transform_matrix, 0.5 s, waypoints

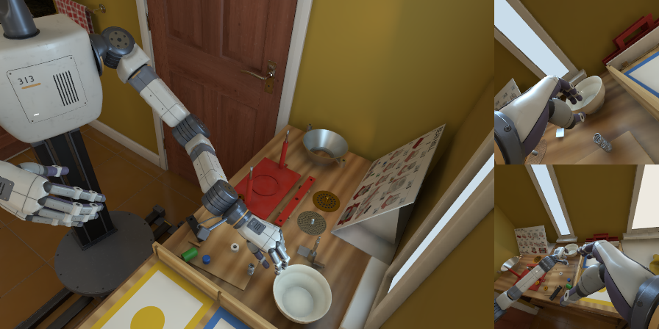R 543 -99 1228, -6 78 -62, 99 12 5, 96, tips 15 -12 123, 21 106 124, 4 106 125, -13 107 122, -28 104 102. L 802 199 929, 46 10 -88, -87 -18 -47, 24, tips 15 -28 124, 23 -66 126, 6 -67 125, -10 -40 66, -21 -39 60. Base. Camera 1022 -182 1686, -48 54 -69, 69 72 8
right matrix: -0.109 0.992 -0.063 0.543 0.617 0.117 0.778 -0.099 0.780 0.046 -0.624 1.228; gripper: 0.096; thumb: 0.015 -0.012 0.123; index: 0.021 0.106 0.124; middle: 0.004 0.106 0.125; ring: -0.013 0.107 0.122; little: -0.028 0.104 0.102
left matrix: 0.205 -0.866 0.456 0.802 -0.979 -0.180 0.097 0.199 -0.002 -0.466 -0.885 0.929; gripper: 0.024; thumb: 0.015 -0.028 0.124; index: 0.023 -0.066 0.126; middle: 0.006 -0.067 0.125; ring: -0.010 -0.040 0.066; little: -0.021 -0.039 0.060
base: 0.000 0.000 0.000

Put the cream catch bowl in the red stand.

right matrix: -0.109 0.992 -0.063 0.543 0.617 0.118 0.778 -0.098 0.780 0.046 -0.625 1.228
left matrix: 0.205 -0.865 0.459 0.807 -0.979 -0.181 0.096 0.199 0.000 -0.468 -0.883 0.923; thumb: 0.015 -0.027 0.124; index: 0.023 -0.067 0.126; ring: -0.010 -0.040 0.067
